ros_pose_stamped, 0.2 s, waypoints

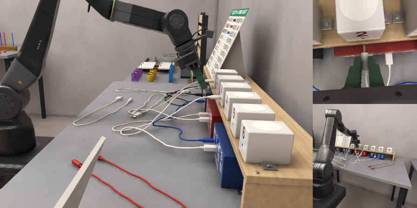R 712 63 138, 46 0 -89, 0 -100 0, 11. Base. Camera 642 -938 362, -8 96 -28, 100 9 1
pose: {position: {x: 0.7124, y: 0.0628, z: 0.1383}, orientation: {x: 0.972, y: -0.001, z: 0.236, w: 0.002}}
gripper: {position: 0.0107}
base: {forward: 0.0000, left: 0.0000, turn_left: 0.000}

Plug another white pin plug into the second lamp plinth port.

pose: {position: {x: 0.7204, y: 0.0630, z: 0.1384}, orientation: {x: 0.972, y: 0.012, z: 0.235, w: -0.001}}
gripper: {position: 0.0081}
